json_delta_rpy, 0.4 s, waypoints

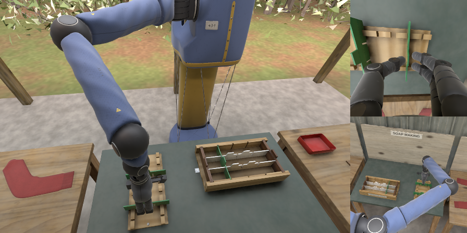R 852 -462 907, 7 0 -100, 100 0 7, 15, tips 0 -19 176, 15 17 178, -15 19 178. Base. Camera 1087 -394 1605, -69 11 -71, 14 99 2

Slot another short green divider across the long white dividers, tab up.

{"arm": {"position": {"x": 0.0, "y": 0.5, "z": -10.0}, "rotation": {"roll": 0.0, "pitch": -0.1, "yaw": 0.0}, "grip": 0.01, "thumb": {"thumb_x": 0.0, "thumb_y": 6.6, "thumb_z": 0.0}, "index": {"index_x": 0.0, "index_y": -8.1, "index_z": 0.0}, "middle": {"middle_x": 0.0, "middle_y": -6.5, "middle_z": 0.0}}, "base": {"forward": 0.1, "left": 0.7, "turn_left": 0.0}}
